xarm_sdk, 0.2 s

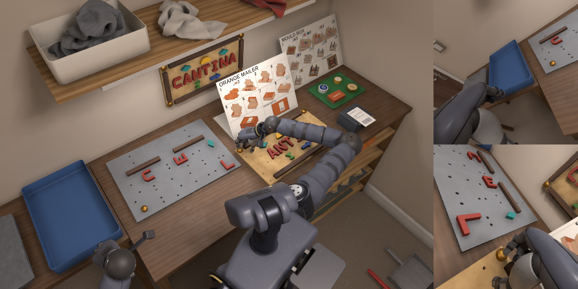R 452 -432 42, 3 1 -100, 95 31 3, 28, tips 15 15 125, 16 71 125, 6 44 74, -10 40 66, -21 39 59. L 357 302 252, 0 0 -100, -100 0 0, 96, tips 15 12 123, 21 -106 124, 4 -106 125, -13 -107 122, -28 -104 102. Base. Camera -139 368 1246, 45 -46 -76, -74 -67 -3
right.set_servo_cartesian([452.3, -431.8, 42.0, 178.3, -0.1, 108.3])
right.set_gripper_position(246)
right.move_thumb(14.9, 14.8, 124.9)
right.move_index(15.6, 71.4, 125.3)
right.move_middle(6.3, 43.8, 73.8)
right.move_ring(-9.8, 40.2, 65.7)
right.move_little(-21.4, 39.2, 59.2)
left.set_servo_cartesian([357.2, 302.1, 252.4, -180.0, -0.2, -90.2])
left.set_gripper_position(850)
left.move_thumb(15.1, 12.0, 123.1)
left.move_index(21.1, -105.7, 124.2)
left.move_middle(4.0, -106.2, 125.3)
left.move_ring(-12.5, -106.9, 121.5)
left.move_little(-28.1, -104.4, 102.2)
base.move(0.0, 0.0, 0.0)

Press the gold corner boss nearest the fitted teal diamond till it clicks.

right.set_servo_cartesian([453.1, -431.7, 47.3, 180.3, -0.4, 108.6])
right.set_gripper_position(431)
right.move_thumb(14.9, 7.8, 124.7)
right.move_index(15.9, 99.8, 124.7)
right.move_middle(6.2, 43.8, 74.0)
right.move_ring(-9.8, 40.0, 65.6)
right.move_little(-20.8, 38.6, 58.5)
left.set_servo_cartesian([360.2, 300.4, 252.6, -180.1, -0.1, -90.2])
base.move(0.1, 0.0, 0.0)
